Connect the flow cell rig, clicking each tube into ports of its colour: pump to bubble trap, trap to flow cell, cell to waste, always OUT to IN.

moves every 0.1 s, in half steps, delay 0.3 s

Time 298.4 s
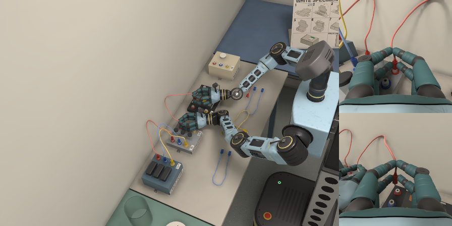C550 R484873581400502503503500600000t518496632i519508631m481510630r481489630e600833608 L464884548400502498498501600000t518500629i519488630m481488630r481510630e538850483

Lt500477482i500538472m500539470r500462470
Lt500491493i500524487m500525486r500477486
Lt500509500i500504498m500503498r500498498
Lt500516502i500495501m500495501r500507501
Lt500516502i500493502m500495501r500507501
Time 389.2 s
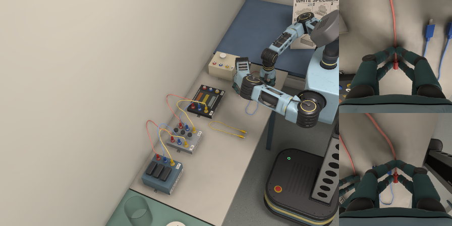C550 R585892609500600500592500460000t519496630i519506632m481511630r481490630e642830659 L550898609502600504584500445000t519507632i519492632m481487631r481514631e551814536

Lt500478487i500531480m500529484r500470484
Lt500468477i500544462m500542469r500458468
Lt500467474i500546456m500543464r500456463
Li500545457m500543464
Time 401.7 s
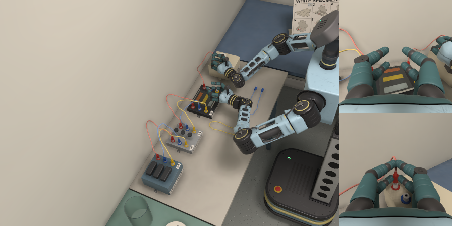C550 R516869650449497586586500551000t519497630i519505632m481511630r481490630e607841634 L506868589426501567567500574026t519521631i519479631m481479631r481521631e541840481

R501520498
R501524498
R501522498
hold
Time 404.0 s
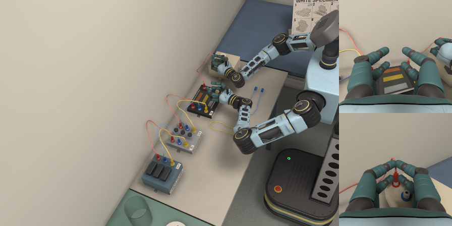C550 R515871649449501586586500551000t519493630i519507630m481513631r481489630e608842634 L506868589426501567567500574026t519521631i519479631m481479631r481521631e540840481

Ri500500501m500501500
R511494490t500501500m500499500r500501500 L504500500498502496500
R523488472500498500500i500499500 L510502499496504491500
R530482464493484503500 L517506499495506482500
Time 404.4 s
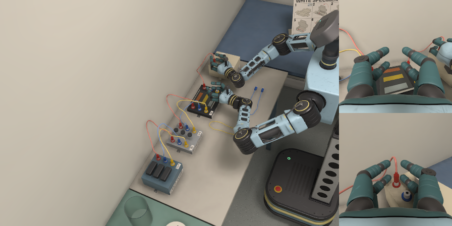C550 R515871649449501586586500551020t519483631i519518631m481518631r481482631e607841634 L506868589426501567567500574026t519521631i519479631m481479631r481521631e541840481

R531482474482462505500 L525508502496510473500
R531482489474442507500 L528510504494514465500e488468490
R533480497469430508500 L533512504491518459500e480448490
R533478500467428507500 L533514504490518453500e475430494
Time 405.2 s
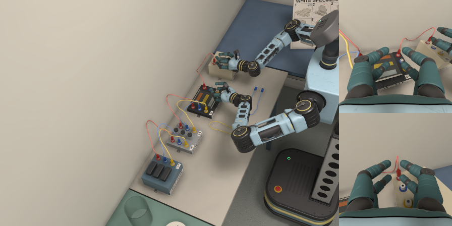C550 R522866644417512555556517581018t519483631i519517631m481517631r481483631e626835652 L513871590439527574573483566026t519521631i519479631m481479631r481521631e538832478

R526478504471444493500 L529518502495508440500
R526478504475446491500t500496500i500504500m500504500r500496500 L531516503497504438500
R525478506476448489500 L533516504499500438500
R525478506481448485500 L537516505500494433500
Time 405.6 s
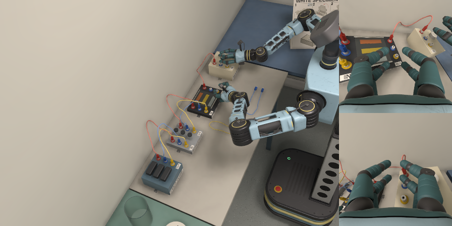C550 R526863644404518519524533591018t519483631i519517631m481517631r481483631e644827661 L519875591459548578569461561026t519521631i519479631m481479631r481521631e534819478

R525478506486448481500 L540516504501486432500
R524474503496448481500 L543516506497476430500
R524472499507446478500 L546516506496468429500
R527472496517446477500 L551516506492462431500
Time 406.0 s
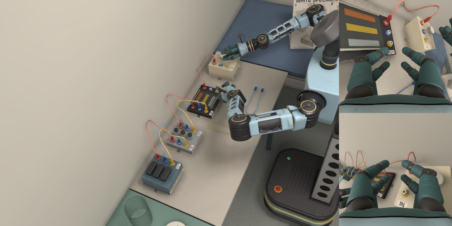C550 R530859644404525487500544590025t519480631i519521631m481520631r481480631e654822662 L525879592478560577549439562026t519521631i519479631m481479631r481521631e534813480

R529474495527448477500 L555514507485456434500
R533478493538452481500 L561510508478452441500
R540482490549454486500 L567506510468448449500
R545492486559454493500 L572500513460446465500
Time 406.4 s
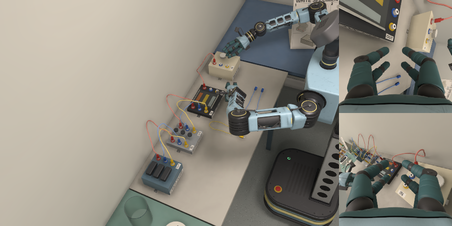C550 R534856643416538461477542588025t519480631i519521631m481521631r481479631e655818663 L533882593490568572509428569026t519521631i519479631m481479631r481521631e533810484

R547502482565456499500 L576494515451446483500
R545514481568458508500 L577490516449446505500
R542524482570458514500 L578488519450446523500
R540534483570458516500 L583488519457444534500
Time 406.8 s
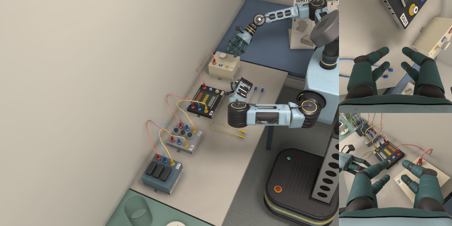C550 R540854642430554453459523588025t519480631i519521631m481521631r481479631e655813663 L542883595492580559471442576026t519521631i519479631m481479631r481521631e533808494

R536542480569458515500 L586488522466438535500
R533546481565458510500 L585490519476434523500
R528546482557460503500 L581494518485430502500
R524544485549464493500 L573498516493434477500
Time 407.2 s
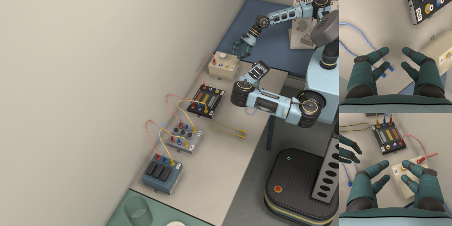C550 R548859639437568463436480574025t519480631i519521631m481521631r481479631e658812663 L557882598469592524447462576026t519521631i519479631m481479631r481521631e540803518

R520542487542470482500 L564504515497440456500
R515540488537476469500 L552512512498454444500
R512538489533482459500 L538522510499470442500
R508534491529492447500 L525526506500486452500
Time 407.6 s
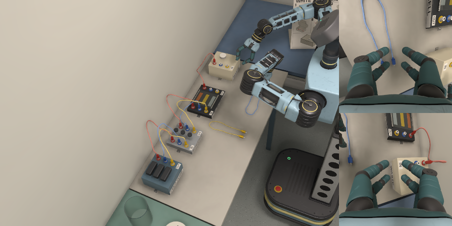C550 R553866637442576472424460551025t519480631i519521631m481521631r481479631e659812663 L568881600462592503424467556026t519521631i519479631m481479631r481521631e552806536

R507532493526502436500 L512528503499496471500
R505528492523510434500 L506522502500500486500
R504524493518514442500
R503516495511514460500
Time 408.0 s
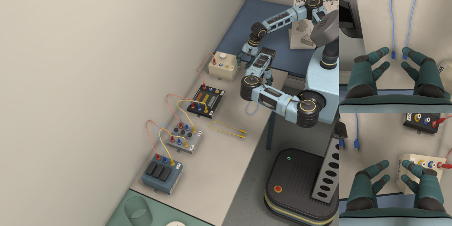C550 R555873636462591483411469533025t519480631i519521631m481521631r481479631e649812663 L576885602492600497408494538026t519521631i519479631m481479631r481521631e551815535

R503510495
L502498497
hold
hold
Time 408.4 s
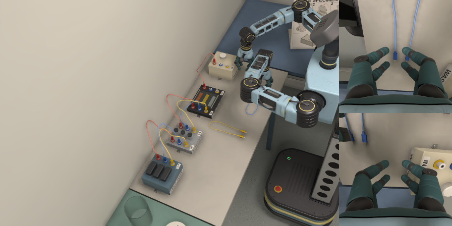C550 R556878636496600495407498538025t519480631i519521631m481521631r481479631e632810660 L577888603499600496408500538026t519521631i519479631m481479631r481521631e551817535

hold
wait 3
R499500497
hold
hold
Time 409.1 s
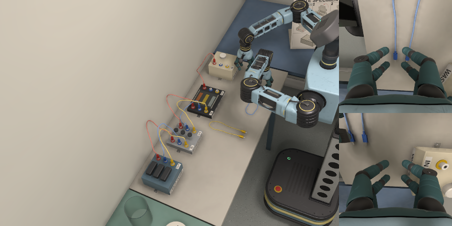C550 R557879636498600496408500539025t519480631i519521631m481521631r481479631e630810659 L577887603498600496408500538026t519521631i519479631m481479631r481521631e551817535

hold
L501512498t500496500i500504500m500504500r500496500
L501526498500502500500t500491497i500513496m500513496r500488496
L499540497t500497500i500503500m500503500r500497500
L500546496500504500500t500490496i500515494m500515494r500486495e509516508
L500544496t500502501i500496501m500497501r500503502e508518505
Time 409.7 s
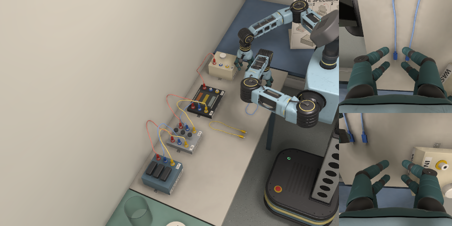C550 R556879636498600496408500539025t519480631i519521631m481521631r481479631e630811659 L577888603498600496408500538024t519520631i519480631m481480631r481520631e551818535

L502538497m500495502e508516505
L502528497i500492503
L500518496
L499510497
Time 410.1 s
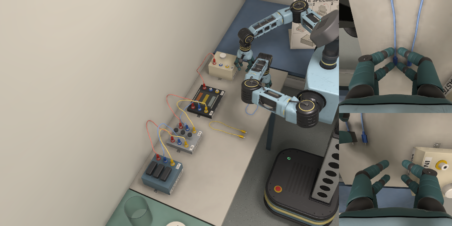C550 R556879636498600496408500539025t519480631i519521631m481521631r481479631e630811659 L577895603498600496408500540005t519512629i519491628m481491628r481510628e552821536

Lt500495500i500504500m500505500r500496500
Li500505500m500504500
Lt500495500i500505500m500504500
Lt500495500i500505500m500504500r500496500
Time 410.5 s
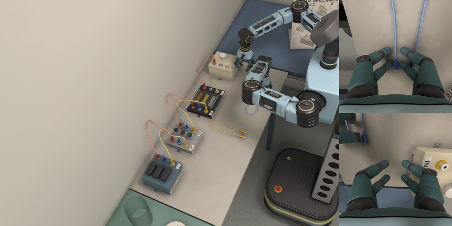C550 R556879635498600496408499539025t519480631i519521631m481521631r481479631e630810659 L577899603499600496408500540017t519517631i519483631m481484631r481516631e553822536

Lt500495500i500505500m500504500r500496500
Lt500495500i500505500m500499500r500498500
Lt500495500i500505500m500499500r500501500
Lt500495500i500505500
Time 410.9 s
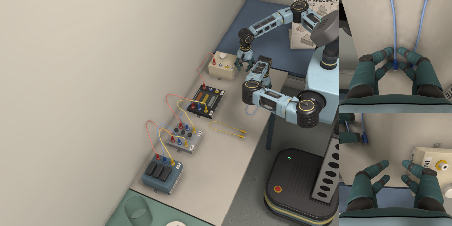C550 R556879635498600496408499539025t519480631i519521631m481521631r481479631e630811659 L577899603499600497408500540006t519511631i519488631m481486631r481513631e553822536

Lt500494499i500506499
Lt500493499i500507499
Lt500496498i500504498m500501500r500499500
Lt500484491i500523487m500520491r500480491
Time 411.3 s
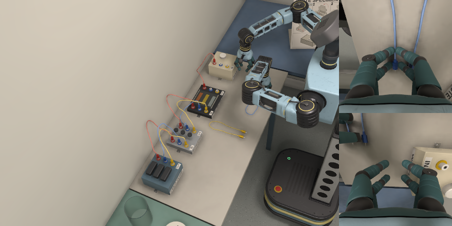C550 R556879635498600496408500539025t519480631i519521631m481521631r481479631e630811659 L577899603499600497408500540000t519507632i519491632m481486631r481513631e553822536

Lt500473482i500538472m500536478r500464478
Lt500467474i500546458m500543465r500457465
Lt500468476m500542466
hold
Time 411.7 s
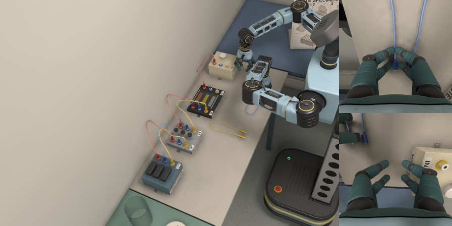C550 R556879636498600496408499539025t519480631i519521631m481521631r481479631e630811659 L577899603498600496408500540000t519505632i519492632m481488630r481512630e553822536

Lr500459466
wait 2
R505500489 L499504497
R508504479 L502500494
R518512457501502498500 L511488483
R528518435499504497500 L524476466
R538524410499506497500e492502497 L541470439503500499500
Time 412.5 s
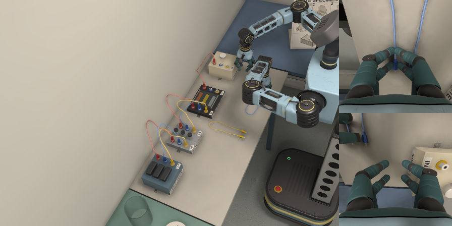C550 R557879635498600496408499539025t519480631i519521631m481521631r481479631e630811659 L577899603499600496408500540000t519504631i519492632m481489630r481510630e553822536

R545528396500508500500 L554474416506500499500
R548530395500508500500 L554478404507500497500
R542528404 L545480408
R532520431498504499500 L530484431
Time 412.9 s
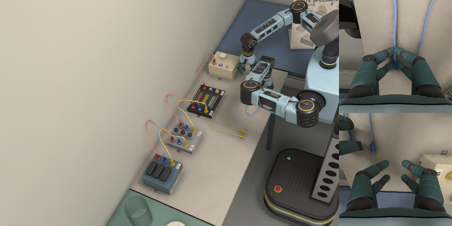C550 R560882626498600496409500541025t519480631i519521631m481521631r481479631e629811659 L581896598498600496408500540000t519504631i519492632m481489630r481510630e550821533

R519512455 L516488456
hold
hold
R502500497
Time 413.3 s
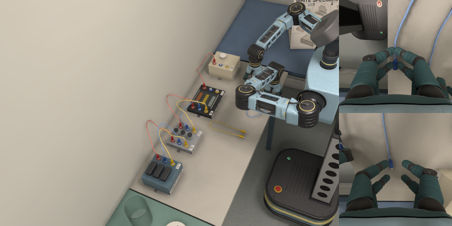C550 R567887610498600496410500544025t519480631i519521631m481521631r481479631e627813658 L588893584499600500408499540000t519504631i519492632m481489630r481510630e544818525

L502500497
hold
hold
hold
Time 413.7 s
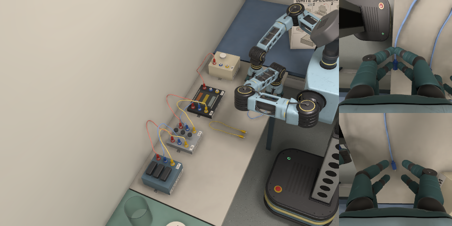C550 R568888608498600496410501544025t519480631i519521631m481521631r481479631e626813657 L589892581499600500408500540000t519504631i519492632m481489630r481510630e543818524

hold
hold
hold
hold
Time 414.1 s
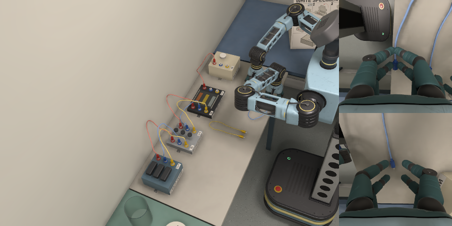C550 R568888608499600495410501544025t519480631i519521631m481521631r481479631e626813657 L589892581500600499408500540000t519504631i519492632m481489630r481510630e543818524

hold
R502498494502498501500 L503498488
R503498488502492501500 L506498475
R504498474502478501500 L510498452501500498500
R506500464502466501500 L514500438e481494467
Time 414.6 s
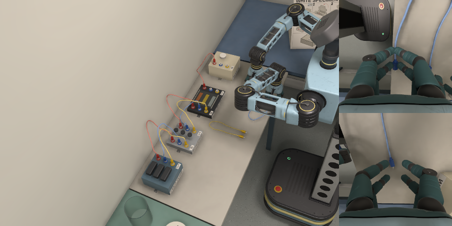C550 R568888608499600495410501544025t519480631i519521631m481521631r481479631e626813657 L589892581500600499408500540000t519504631i519492632m481489630r481510630e543818524

R507500467502468501500 L512500441e481492467
R506500475500478500500 L510500459e490494482
R504498486500488500500 L506500480500500500500
L503500492
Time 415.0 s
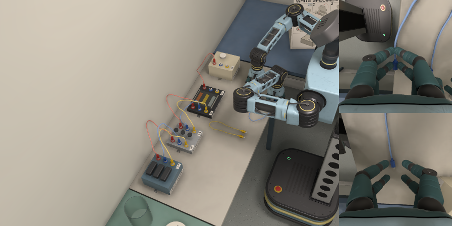C550 R569888605498600496406500535025t519480631i519521631m481521631r481479631e624813657 L591892575500600500408500540000t519504631i519492632m481489630r481510630e541818520

hold
hold
hold
hold
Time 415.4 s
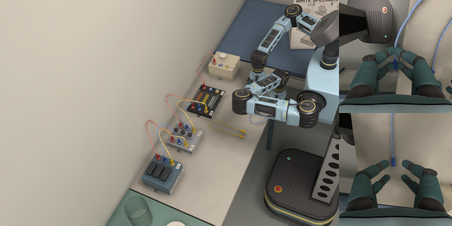C550 R570888602499600496403500525025t519480631i519521631m481521631r481479631e623814656 L592892570500600500408500540000t519504631i519492632m481489630r481510630e540817518

hold
hold
hold
hold
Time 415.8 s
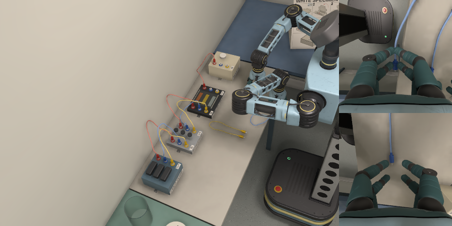C550 R570887602499600496403500525025t519480631i519521631m481521631r481479631e623814656 L591892570500600500408500540000t519504631i519492632m481489630r481510630e540817518

hold
hold
hold
R502508485t500501500i500498500m500499500r500502500
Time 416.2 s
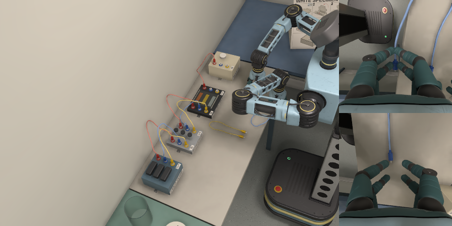C550 R570888602499600496403500525025t519480631i519521631m481521631r481479631e623814656 L591892570500600500408500540000t519504631i519492632m481489630r481510630e540817518

R502516471500498500500t500509497i500485495m500486495r500514495
R504524460500496500500t500503500i500496500m500496500r500503500
R505528456500496500500t500510497i500484494m500485495r500516494
R506530454500496500500t500498501i500502501m500503501r500497501
R506532457498496499500i500505502m500505502r500495502
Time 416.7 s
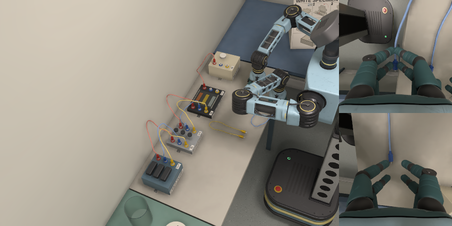C550 R570888601499600496403500525023t519480631i519520631m481520631r481480631e622814655 L592892570500600500408500540000t519504631i519492632m481489630r481510630e540817518

R503534469t500495502
R502532482
R500526493
R502518497
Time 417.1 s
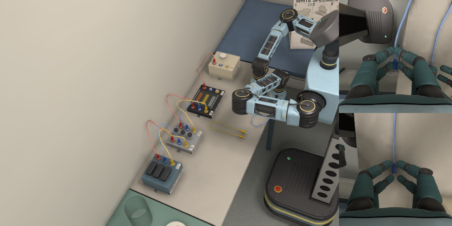C550 R570894593499600496403500523011t519485630i519512629m481513629r481487629e617817652 L591892570500600500408500540000t519504631i519492632m481489630r481510630e540817518

R502510497i500501500
hold
R501506498
Rt500505500i500495500m500496500r500504500
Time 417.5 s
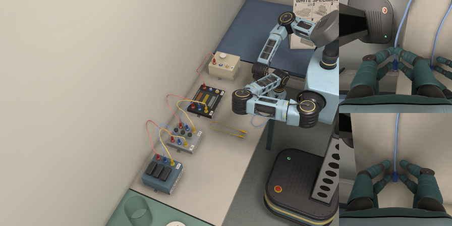C550 R570899591500600496402501522018t519483631i519516631m481517631r481483631e615820650 L591892570500600500408500540000t519504631i519492632m481489630r481510630e540817518

hold
Rt500505500i500495500
Rt500505500i500495500m500496501r500504501
Rt500505500i500495500
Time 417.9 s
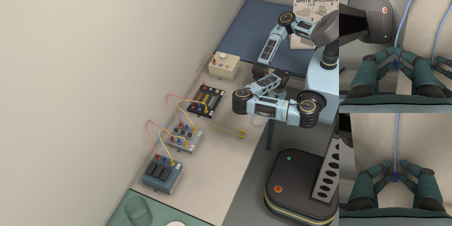C550 R570899591499600496402500522014t519485631i519515631m481516631r481484631e615820650 L592892570500600500408500540000t519504631i519492632m481489630r481510630e540817518

Rt500505500i500495500m500496500r500504500
Rt500505500i500495500m500495500r500506500
Rt500505500i500495500m500499500r500501500
Rt500506500i500494500
